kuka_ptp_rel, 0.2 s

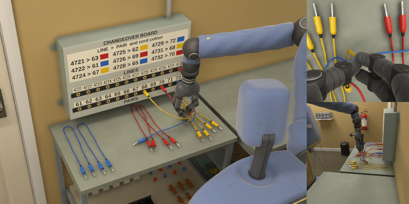R joints 121 39 -124 106 -70 14 76, 779 -272 116, 7 -2 -100, 22 98 0, 0, tips 0 -7 177, 15 5 177, -15 6 178. Torso joints 596. Base. Camera -484 616 1312, 69 -40 -60, -48 -88 3

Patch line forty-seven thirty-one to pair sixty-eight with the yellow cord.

PTP_REL {A1 -0.64, A2 1.19, A3 0.24, A4 4.29, A5 0.99, A6 -3.12, A7 -0.21}
